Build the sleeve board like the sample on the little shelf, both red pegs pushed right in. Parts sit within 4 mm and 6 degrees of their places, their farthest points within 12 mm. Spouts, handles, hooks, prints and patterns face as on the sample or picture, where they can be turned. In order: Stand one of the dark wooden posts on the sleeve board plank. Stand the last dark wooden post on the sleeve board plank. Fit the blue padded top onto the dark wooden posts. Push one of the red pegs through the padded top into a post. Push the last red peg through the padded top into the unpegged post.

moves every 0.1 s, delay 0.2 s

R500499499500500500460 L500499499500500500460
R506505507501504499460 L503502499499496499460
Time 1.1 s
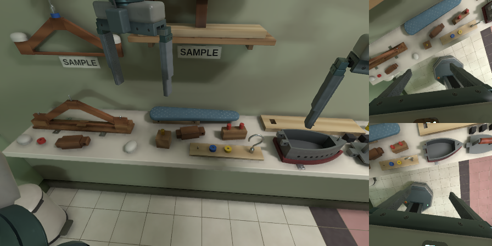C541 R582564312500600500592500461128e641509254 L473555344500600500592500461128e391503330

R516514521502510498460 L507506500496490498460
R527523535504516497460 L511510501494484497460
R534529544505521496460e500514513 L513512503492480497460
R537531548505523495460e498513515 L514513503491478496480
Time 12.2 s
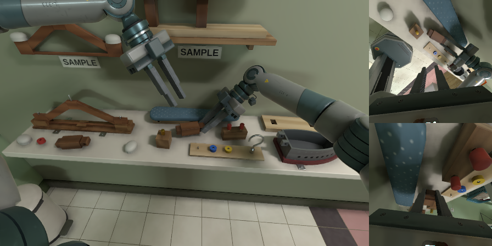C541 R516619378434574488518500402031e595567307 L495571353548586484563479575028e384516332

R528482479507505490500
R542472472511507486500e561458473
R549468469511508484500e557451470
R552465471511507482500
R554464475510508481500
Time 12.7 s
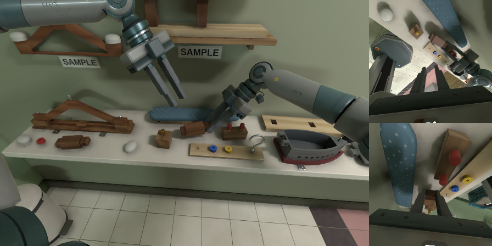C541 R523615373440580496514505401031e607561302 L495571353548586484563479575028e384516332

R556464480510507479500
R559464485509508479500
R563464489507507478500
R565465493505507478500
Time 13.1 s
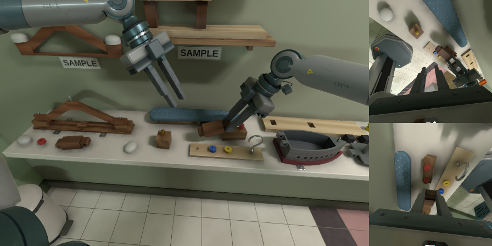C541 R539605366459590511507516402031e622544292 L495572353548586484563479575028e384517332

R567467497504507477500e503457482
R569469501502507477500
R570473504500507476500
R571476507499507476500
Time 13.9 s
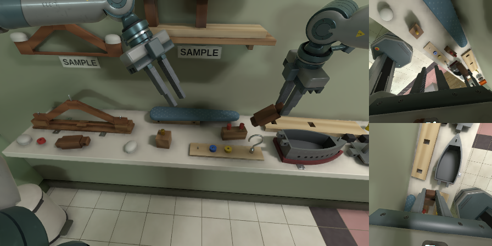C541 R582586366510597521502520402031e625519282 L495571354548586484563479575028e384516332

R564500518494507477500
R562503520493506477500
R559508522493506477500
R556512523492506477500
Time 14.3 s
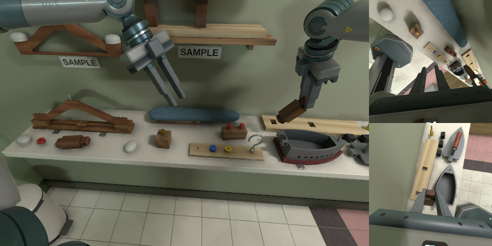C541 R606584372538592511498513401031e616517288 L495571354548586484563479575028e384516332

R553516525492506477500
R550518526492506477500
R543519525493506479500
R534517521494504483500
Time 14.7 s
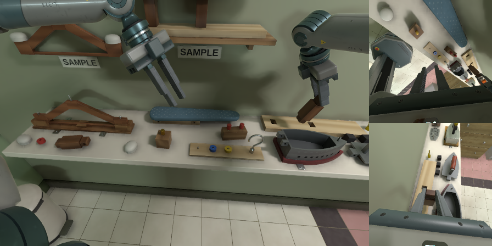C541 R622587378557582501494506400031e608522296 L495571353548586484563479575028e384516332

R522512513496503488500
R511506506
hold
hold
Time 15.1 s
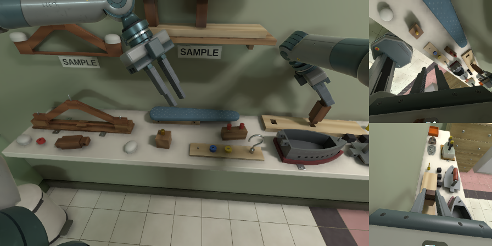C541 R634592386572569492488500401031e593535306 L495571353548586484563479575028e384516332

hold
hold
R500506497499501500500
R501511497
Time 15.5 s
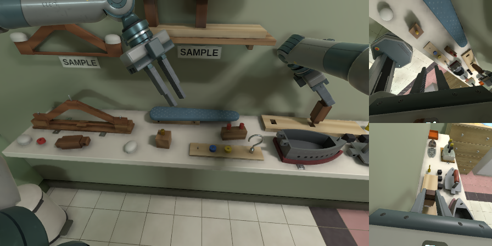C541 R635593387574567493489501401031e593537307 L495571353548586484563479575028e384516332

R501514497
R502514497
R500515498
R499516498500500501500
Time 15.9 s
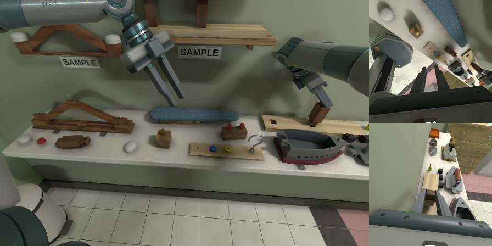C541 R635596387573567492489501401031e593538308 L495571353548586484563479575028e384516332

R499520498499501502500
R499526497498500503500
R499530498498500504500
R499533498498500505500
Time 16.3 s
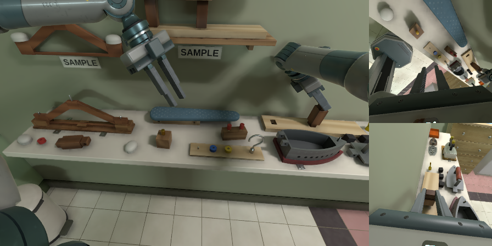C541 R635598387574567493489501401031e593540308 L495571354548586484563479575028e385516333

R499532498
hold
hold
hold
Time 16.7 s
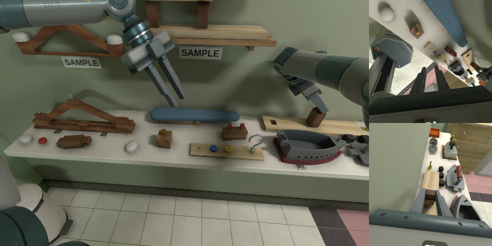C541 R635601388574566493489501401031e593543310 L496571354548586484563479575028e386516334

hold
R500517498
R499514498499500505500
R498518498499500506500
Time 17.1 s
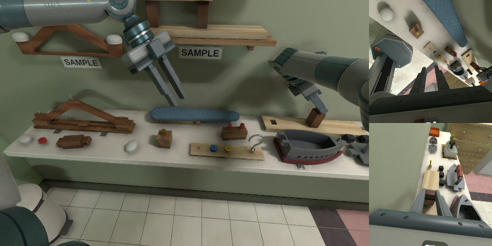C541 R635602388574567493489501401031e593543310 L496571354548586484563479575028e386516334

R498522498499500507500
R497523498
hold
hold
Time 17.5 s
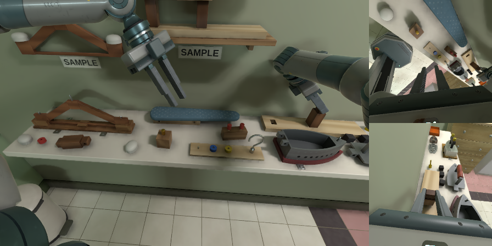C541 R635602388573568493489501401031e593543309 L495571354548586484563479575028e385516333

hold
R498516498500500505500
R499509498500500503500
R500505498
R501502498500500502516
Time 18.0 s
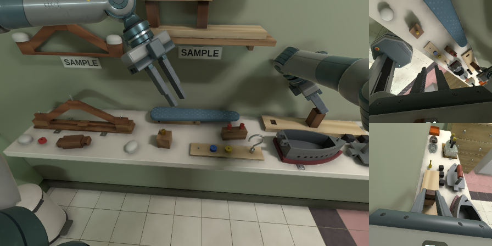C541 R635602388573568493489501401031e592543310 L496571354548586484563479575028e385516334

hold
hold
hold
R500495497
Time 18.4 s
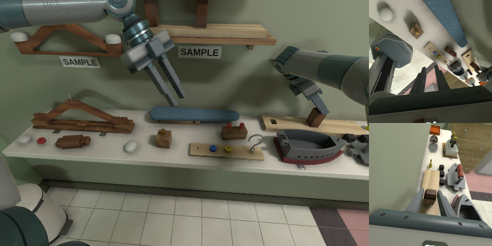C541 R635602387573568493490500401047e593542308 L495571354548586484563479575028e384516332

R495487498
R491478497500501501500
R487471489503502505500
R485470478506503511500
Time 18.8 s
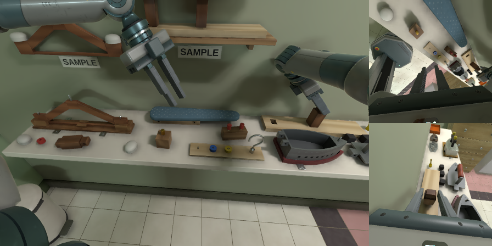C541 R634602387572569493490500401047e593541307 L495571353548586484563479575028e384516332

R480471467509504516500e544454469
R473474460510504520500e549455462
R462478456510505521500
R454482455509505522500
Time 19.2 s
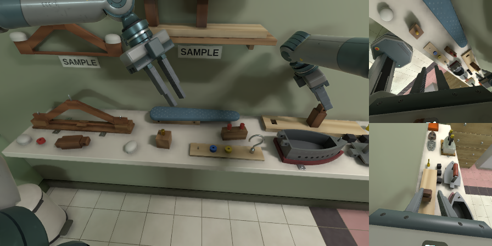C541 R629592381564577496487506401047e605526299 L495571353548586484563479575028e384516332

R447487456509504522500
R443490457508504521500
R440494458507504520500
R439496459506504519500
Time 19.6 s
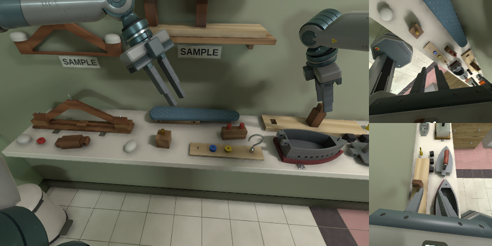C541 R617586369548588501481512402047e615518289 L495571353548586484563479575028e384516332

R437499461505504519500e519496481
R436501463504504518500e515498485
R435505466503504518500e511501490
R435508469503503518500
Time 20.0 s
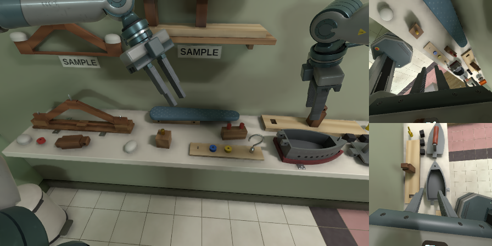C541 R595585356527596508474515405047e625514279 L495571354548586484563479575028e384516332

R441510475502503516500
R451511481501502514500
R467509488499502510500
hold
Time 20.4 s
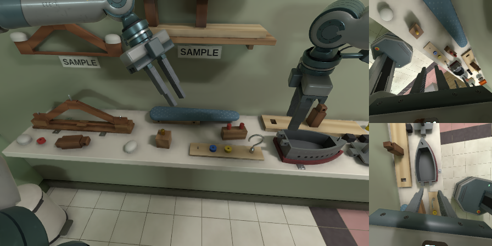C541 R577587348511599511469514406047e627515277 L495571354548586484563479575028e384516332

hold
R499500498500500501500
hold
hold
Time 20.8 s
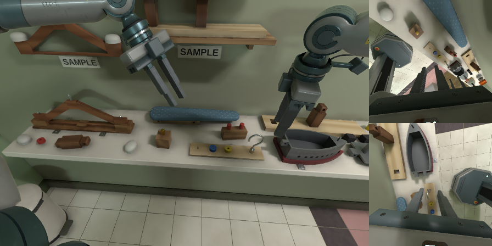C541 R569589345503599510466510407047e627517278 L495571354548586484563479575028e384516332

B500499503
B500497511
B500494524
B500490538
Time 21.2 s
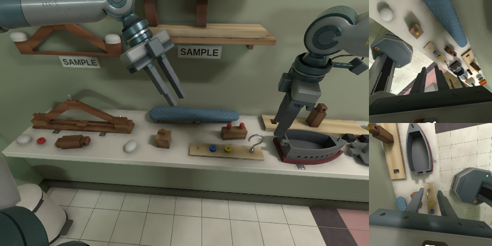C541 R569589345503599510466511406047e628517278 L495571354548586484563479575028e384516332

B500487550
B501484560
B501482568
B501480575
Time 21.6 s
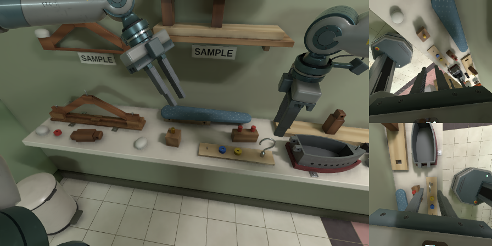C541 R569589345503599510466510406047e628517278 L495571354548586484563479575028e384516332

B501480579
B501479581
B501480581
B501480578
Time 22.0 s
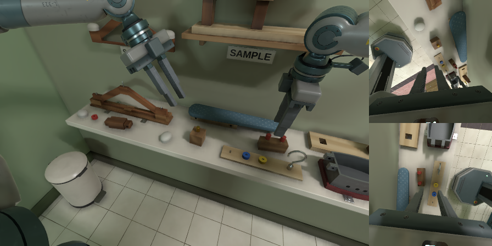C541 R569589345503599510466510406047e628517278 L495571354548586484563479575028e384516332

B501481572
B501483565
B501486556
R500499499 B500489545
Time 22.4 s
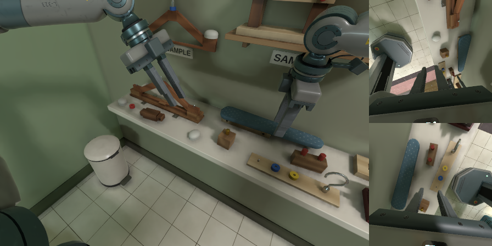C541 R569589345503599510466510406047e628517278 L495571354548586484563479575028e384516332

B500492532
B500495519
hold
hold
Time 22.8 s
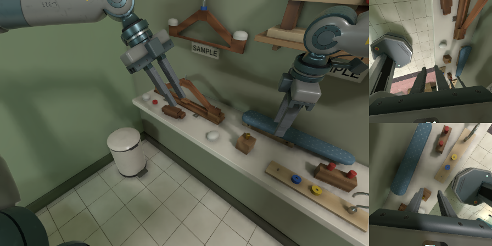C541 R569589345503599510466510406047e628517278 L495571354548586484563479575028e384516332

hold
hold
R485503512501502503500
R470508526503504506500
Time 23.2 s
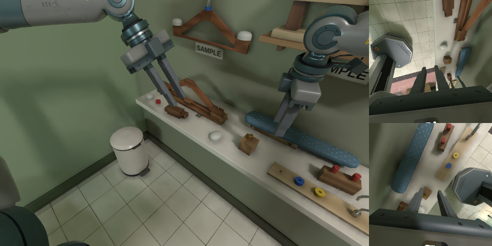C541 R569589345503599510466510406047e627517278 L495571354548586484563479575028e384516332

R455513539504506509500
R448516545505508510500
R445517547506509512500
R444517548507509514500e470523531
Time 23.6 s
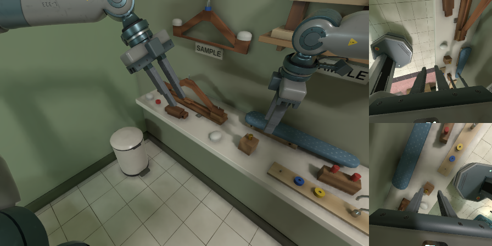C541 R562591351499599512463510408047e623520284 L495571354548586484563479575028e384516332

R444518549508509516500
R443517549509509519500
R442517549510509521500
R442516549510507522500
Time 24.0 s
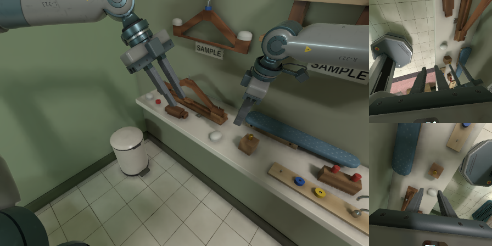C541 R544597367487597518452510413047e613526294 L495571353548586484563479575028e384516332

R442516549510505522500
R443516548509502521500
R444519547509500519500
R446522544508498517500
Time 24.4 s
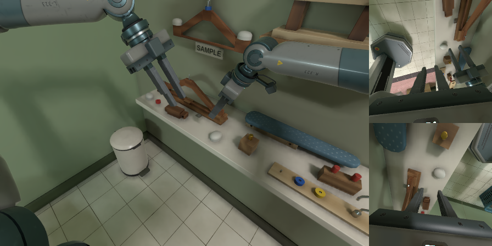C541 R525603383467590529443506418047e606538301 L495571353548586484563479575028e384516332

R452524538507497515500
R461523531506497512500
R475516520505498508500
hold
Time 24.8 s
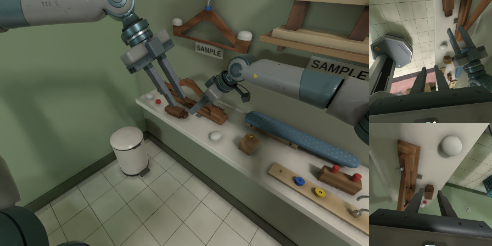C541 R508610397450580535444501417047e596554308 L495571353548586484563479575028e384516332

R497502502502500502500
R500499499
hold
hold
